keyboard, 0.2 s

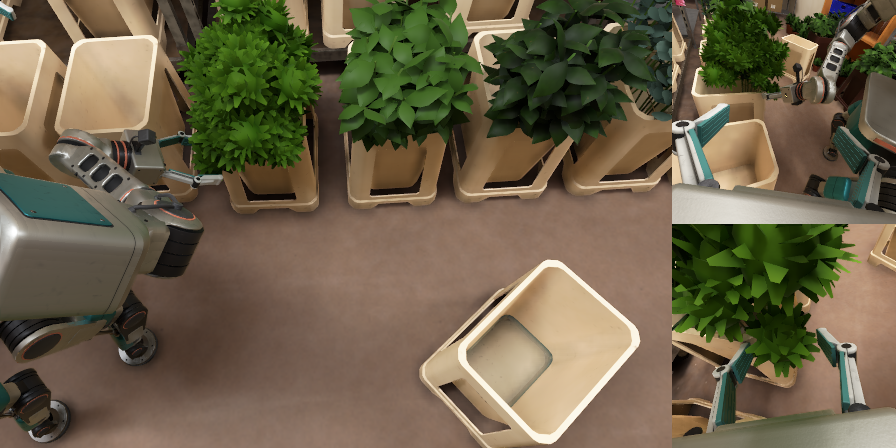R -313 903 549, 72 62 32, 40 1 -92, 95. L -668 654 655, 84 42 -34, -37 0 -93, 144. Camera 1237, -3 92 40, 100 3 0

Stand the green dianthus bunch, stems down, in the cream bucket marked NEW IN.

R> a2 r4 x17
